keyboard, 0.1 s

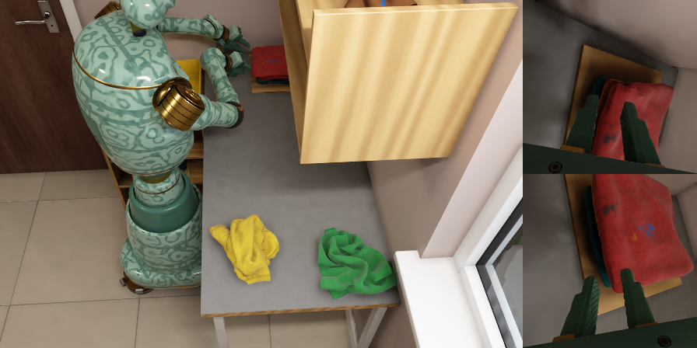R -66 1298 1574, 57 64 51, 73 -68 4, 24. L -73 1296 1714, 64 70 32, 73 -68 3, 25. Base. Camera 2193, 0 78 62, 100 0 0

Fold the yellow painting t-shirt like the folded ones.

R> r3 L> r4
